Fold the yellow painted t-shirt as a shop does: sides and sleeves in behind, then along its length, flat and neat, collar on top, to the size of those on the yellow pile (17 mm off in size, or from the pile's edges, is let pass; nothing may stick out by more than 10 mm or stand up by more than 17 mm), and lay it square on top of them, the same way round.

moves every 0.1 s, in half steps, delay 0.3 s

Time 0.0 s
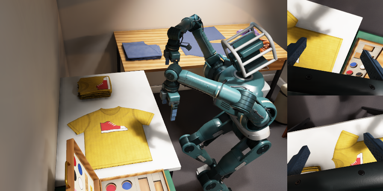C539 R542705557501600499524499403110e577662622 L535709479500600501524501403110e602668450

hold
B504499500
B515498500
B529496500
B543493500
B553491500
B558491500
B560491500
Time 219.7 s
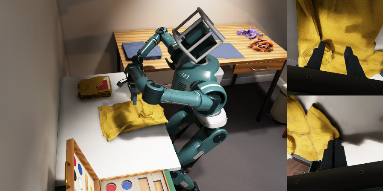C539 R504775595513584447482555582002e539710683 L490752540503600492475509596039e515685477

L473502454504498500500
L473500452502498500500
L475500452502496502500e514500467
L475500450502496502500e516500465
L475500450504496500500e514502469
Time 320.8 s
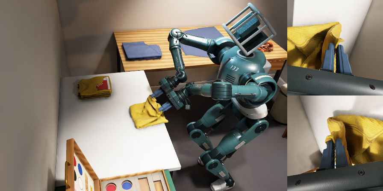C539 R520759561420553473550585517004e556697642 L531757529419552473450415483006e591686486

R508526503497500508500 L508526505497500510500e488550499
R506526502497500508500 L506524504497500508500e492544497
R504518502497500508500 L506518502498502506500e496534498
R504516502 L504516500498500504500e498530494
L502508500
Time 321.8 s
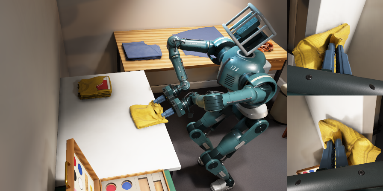C539 R524770562414541471539591513004e554706639 L534767531413541471462409487006e587702487

R506500502498502506500 L508500503498500504500
R510500505498500506500 L512502503498500504500
R512502503500500506510 L512502503500500504510
R510500503 L510498505500500506509
R508498503498500504516 L508496503498500506521
R508494505498500506500 L508494503498500504500
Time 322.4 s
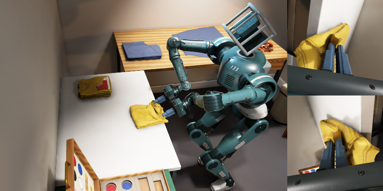C539 R525769562412538470536593512005e554708638 L536768531413539470463408488006e586703488

R514494505498500506511 L512494505498500504515
R520494505 L517494507500500506500
R525498508500500504510 L525496508500500506510
R531502510498500506500 L531500510498500506500
R537504513497500508511 L537504513495500508512e490518525
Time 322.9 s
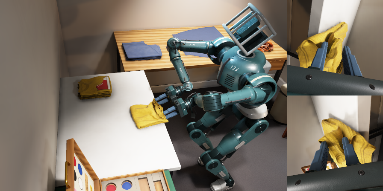C539 R528768563411533470532594510034e554709639 L539766532411534470468406489034e586704489

R541508515497500510500 L543508515497500508500e488522531
R541514515497500510509e504546498 L543512515497500510510
R541518511497500510500e507566511 L541516513497500510500e491532535
R535522513497502508506e511570513 L535522513497500508506e486516553
R527518510497502508500e509552509 L527520514498500506500e482482581
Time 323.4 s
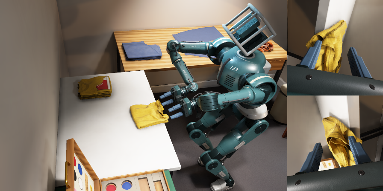C539 R538769567409527469525596509058e554715638 L548767536409528469474404491059e583709495

R519520507498500506500e510540505 L519520507498500506500e485466593
R512518505e508530507 L510514501e489478563
R506514502e507522509 L506510498e498496526
R502508500e506514504 L504508500
R500504500500500500503
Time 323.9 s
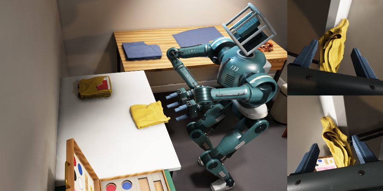C539 R545774569407520469519598506067e557729640 L556773538407521469480402494069e580707513

hold
hold
hold
hold
hold
hold
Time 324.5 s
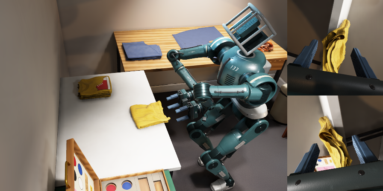C539 R546776569407520469519598506067e558731641 L557774538407521469480402494069e580707514

hold
R496500500500500500504 L494500498500500502506
R490502497502500498511e503506510 L488502495502500502514
R486504495e505510514 L483504493
R483504493e505510512 L479504492500500500500
R479502492 L475502490
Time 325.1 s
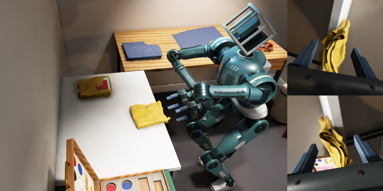C539 R545776569407520469519598506079e558731642 L556774538407520469481402494077e580707513

R477502492 L473502490
R477500492 L471500490
R475500492500500500503 L469500490
R477500492 L469500490
R477500492 L471500490
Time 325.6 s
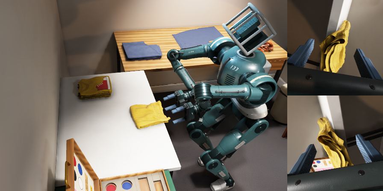C539 R540777567407521469520598507081e558732643 L549775536407520469481402493083e580705511

R479500492 L473500492
R480500495 L476500494
R484500495 L482500495e503506484
R488498497e498492498 L486500495e506508478
Le501504484
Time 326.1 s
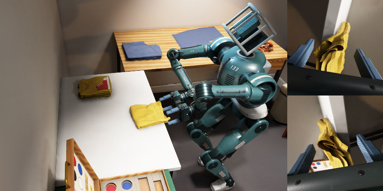C539 R534777565407521469520598507084e558730643 L542775533407520469481402493083e581703508

hold
hold
hold
R500494498500498502497 L498494500500500500497e502502494
R502488500498498502491 L494490500e503498484
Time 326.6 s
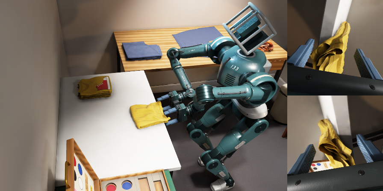C539 R532777565407521469520598507084e558729643 L539775533407521469481402493083e581705505

R502482500 L492486497498500498494e506500478
R502476500500500500492 L492482497500500500487e504492478
R502476502 L494482498500500500500e506498478
R500476502500500500492 L494482500500500500492e506498478
R502482502 L498486498e505500480
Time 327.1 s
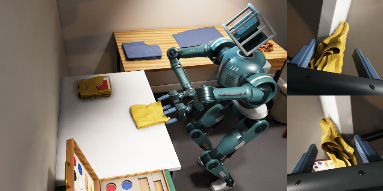C539 R532774565407520468519598506071e557728644 L538773532407521469480402494070e582704501

R500480500500500500495 L498482500500500500494e503494486
R498492498 L500494500500500500500e503504486
R492500497500500500496 L498498500500500500496e505516486
R488502495 L498502500e503516484
R486502495500500500495 L498502498500500500496e503512490
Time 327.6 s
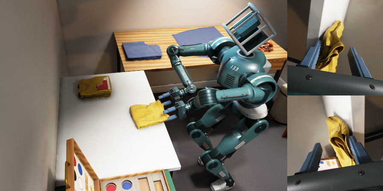C539 R532769565408521468520598507054e557725645 L537768532407521469480402493052e583704497

R484506495 L498506498e503516492
R482510495500500500496 L496510498500500500496e503524486
R484502495 L496502500e505516486
R490504495500500500492 L498502500500500500494e505516486
R494506500 L498506500e505520490
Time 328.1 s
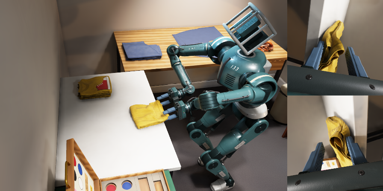C539 R529770564408521468520598507042e557725644 L536769532407521469480402493041e584708493

R498508500500500500495 L500508500500500500493e503514492
R502508500 L502506500e502512496
R502508500500500500493 L502506500500500500494
R502506500 L502506500
R502508500500500500494 L502508502500502500494e505518492
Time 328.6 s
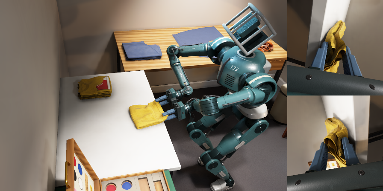C539 R527771563407521468519598507028e557726644 L536770532407521469480402493027e585712491

R500506500 L502508502e507524488
R500508500500500500493 L502508500500500500494e505518492
R502508502 L500506500e502512498
R502506502500500500495 L500506500500500500495
R500504500 L500504500500500500495
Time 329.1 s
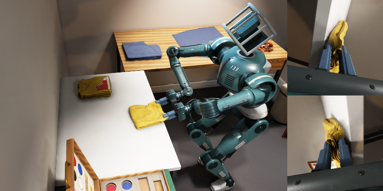C539 R527773563407520468519598507011e557727644 L537772532407521469480402493011e586716489

R500502500 L500502500
hold
hold
hold
hold
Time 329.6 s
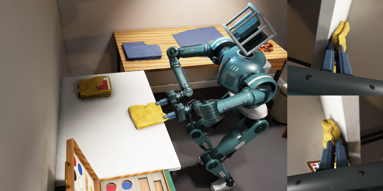C539 R528774563407520468519598507005e557727644 L537773532407521469480402493006e586718489

hold
R500494500500500496500 L500494500500500498500
R500488500502500494500 L500490500502500494500
R500484500503500492500 L500486500503500490500
R498484498503500490500 L500484498503500490500
R496480498505500488500 L498480498505500488500
R498478498505500488500 L496480498505498488500
R498476500505500488500 L496480500505498488500
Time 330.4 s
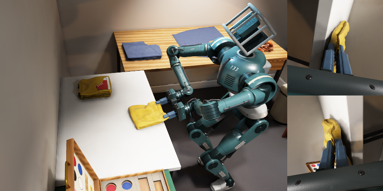C539 R527771563409526469525597508005e557724645 L537770532409527470475404492006e587714487

R496476500505500486500e498468506 L496478498505500486500
R496476500505500486500e497466508 L496476498505500486500
R496476498505500486500e498468506 L496476498505500486500
R496476498505500486500 L494480498503500486500
R494474496505500486500 L492478497505500486500
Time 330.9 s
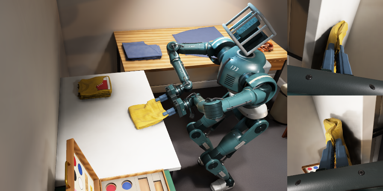C539 R527766563412537470535593512005e556717647 L536765531412537471465407487006e589708482

R492476497505500486500 L492476497505500486500
R490478497505500486500 L492476495505500486500
R490478497505500488500 L492480495505500486500
R490480497505500488500 L490482497505500488500
R490480497503500488500 L490482497503500490500
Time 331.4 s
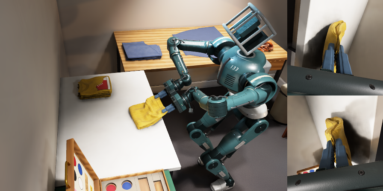C539 R525759562417549472546587516005e556709648 L534759531417549473454413484006e591702478

R492482497503500490500 L492482495503500490500e506478498
R492484497503500492500 L492486497503500490500
R494488496503500492500 L494488498503500492500
L496494498502500496500
hold
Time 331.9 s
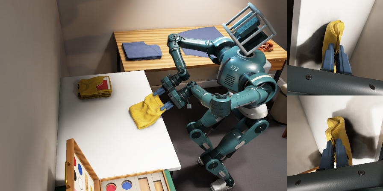C539 R523754561423558474554582519005e556705648 L532754530423558475445419481006e593697476

L500500500
hold
hold
hold
hold
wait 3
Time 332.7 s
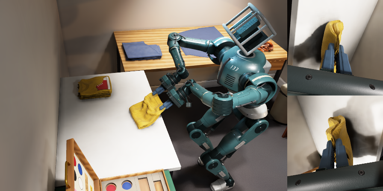C539 R522753561424560475557580520005e556704648 L531753530424560475443420480006e594696476

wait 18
R496494500502498498500 L496496500500498498500
R492488499502498496500 L494492498502498494500
R490486499502500494500 L492488497503500492500
R490486497503500492500 L490484497503500492500
R490482495503500492500 L488482495503500492500
R488480495505500490500e500478494 L488482495503500492500
R488480495505500490500e501478490 L488480495505500490500
R486478495503500490500e502476494 L486480495505500488500
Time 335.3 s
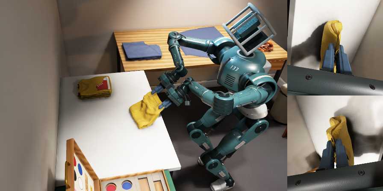C539 R520750560427564475560577522005e556701648 L529750529427565476439424478006e595694475

R484476495503500488500e502480494 L484478495505500488500
R483474493505500488500 L484476495503500488500
R483474493505500488500 L484474493503500488500
R482474495505500488500 L483474493505500488500
R482472495505500488500 L483474493505500488500
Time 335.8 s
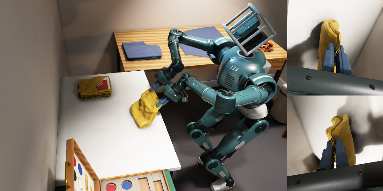C539 R516744559434572478567570525005e557695645 L526744528434572479433430475006e596691475

R481472493505500488500 L480474495505500486500
R479474492505500486500 L478474494505500486500
R477474492505500486500 L477474492505500486500
R477474492505500486500 L477474490505500486500
R477472490505500488500 L479474490505498488500e493488516
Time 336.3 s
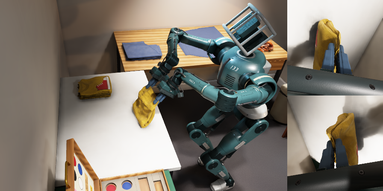C539 R511737557442579481574561528005e557691641 L521737526443580482425440473006e596688476

R479474492505500488500 L481474493505498488500e493486517
R481474493505500488500 L483474493505500488500
R486472495503500488500 L486472495503500488500
R490470497503500490500 L490472497503500490500
R494470500505500492500 L494472498503500490500
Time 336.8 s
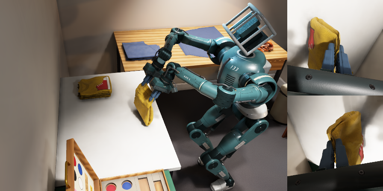C539 R505730555452587485581550530005e557689633 L515730524452587486419450470006e594686480

R496472498505500492500 L496472498503500490500
R496474498503500492500 L498472498503500492500
R496472500503500492500 L498472500502500494500
R498472500502500494500 L498474500502500494500
R498474498502500494500 L498476498502500494500
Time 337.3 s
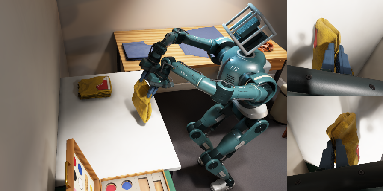C539 R503722554460591488585542532005e557686626 L513722523461591488414459469006e592684484

R498480500502500494500 L500478500502500494500
R500480500502500496500 L500478500
R500482500502500496500 L500480500500500496500
R500484500 L500484500
R500492500 L498492500
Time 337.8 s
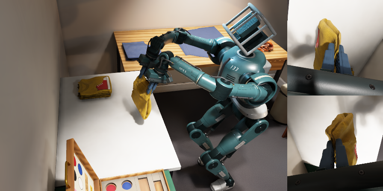C539 R502716554465593490587536533005e559683621 L512716523465593491412464468006e592682488

L500498500500500498500
hold
R500500500
hold
hold
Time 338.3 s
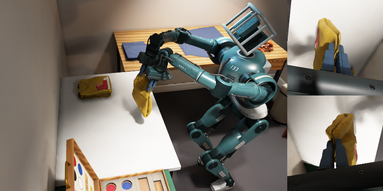C539 R502713554466594490588535533005e559682620 L512713523467594491412466468006e591681489

hold
hold
hold
hold
hold
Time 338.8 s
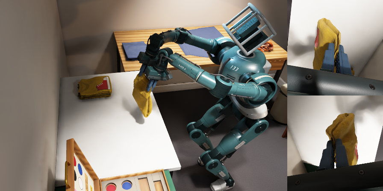C539 R502713554466594490588535533005e559682620 L512713523467594491412466468006e591681489

hold
hold
hold
hold
hold
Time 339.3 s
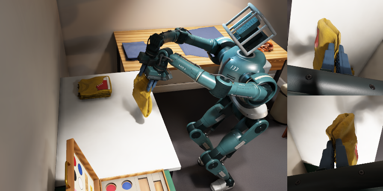C539 R502713554466594490588535533005e559682620 L512713523467594491412466468006e591681489

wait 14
R508500505500502498500 L506500504502500498500
R513500511500502496500 L513500511
R519498517502500494500 L521500518502498496500
R524500522502500494500e500492526 L526500524502498494500e504492500
R530500528503500492500e501492536 L530500528505500492500e506490500
R534500531503498492500 L536500531503500492500
